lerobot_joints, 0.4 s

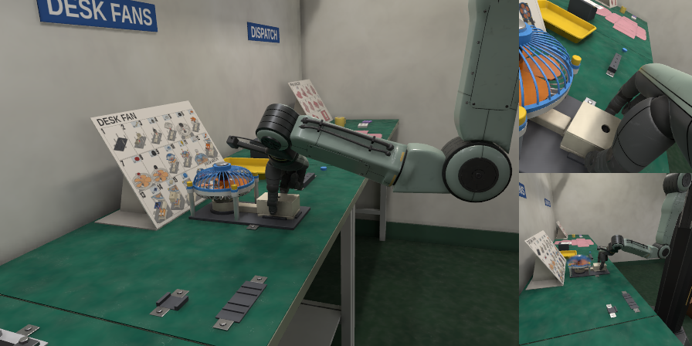R joints -6 -1 110 -47 -98 88, 505 -119 846, 20 -15 -97, -2 -99 15, 35, tips 19 19 149, 19 91 150, 8 54 76, -14 51 67. Torso joints 664. Base. Camera 180 750 1156, 38 -89 -25, -92 -38 -6
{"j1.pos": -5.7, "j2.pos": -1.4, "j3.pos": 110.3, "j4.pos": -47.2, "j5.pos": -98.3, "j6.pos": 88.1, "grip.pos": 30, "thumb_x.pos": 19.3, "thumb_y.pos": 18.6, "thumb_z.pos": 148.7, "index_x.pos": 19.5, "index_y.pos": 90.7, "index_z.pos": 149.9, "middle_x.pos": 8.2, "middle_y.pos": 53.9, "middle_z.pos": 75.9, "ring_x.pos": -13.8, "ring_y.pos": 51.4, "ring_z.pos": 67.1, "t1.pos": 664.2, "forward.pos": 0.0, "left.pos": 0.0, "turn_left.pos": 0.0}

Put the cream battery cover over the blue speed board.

{"j1.pos": -5.7, "j2.pos": -1.4, "j3.pos": 110.4, "j4.pos": -47.2, "j5.pos": -98.3, "j6.pos": 88.0, "grip.pos": 31, "thumb_x.pos": 18.8, "thumb_y.pos": 18.0, "thumb_z.pos": 148.7, "index_x.pos": 19.5, "index_y.pos": 91.9, "index_z.pos": 149.9, "middle_x.pos": 8.3, "middle_y.pos": 53.5, "middle_z.pos": 76.1, "ring_x.pos": -13.8, "ring_y.pos": 51.4, "ring_z.pos": 67.0, "t1.pos": 664.2, "forward.pos": 0.0, "left.pos": 0.0, "turn_left.pos": 0.0}
